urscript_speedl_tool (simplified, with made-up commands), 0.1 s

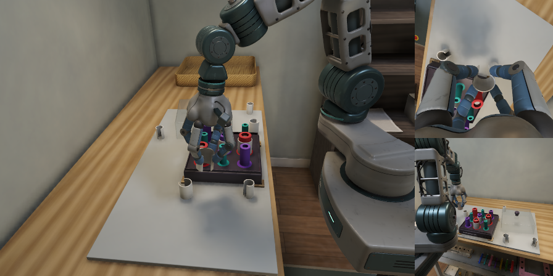R -20 394 569, -11 99 -7, -87 -7 49, 38, tips 0 -29 157, 29 0 157, 0 28 157, -28 0 157. Base. Camera 552, -2 52 85, 100 4 0

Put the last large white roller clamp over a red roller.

speedl(in_tool([-0.173, 0.123, -0.070, -0.09, 0.12, 0.32]), a=5)
rq_move(218)
set_thumb([0.000, 0.000, 0.000])
set_index([0.000, 0.000, 0.000])
set_middle([0.000, 0.000, 0.000])
set_ring([0.000, 0.000, 0.000])
set_base([0.000, 0.000, 0.00])
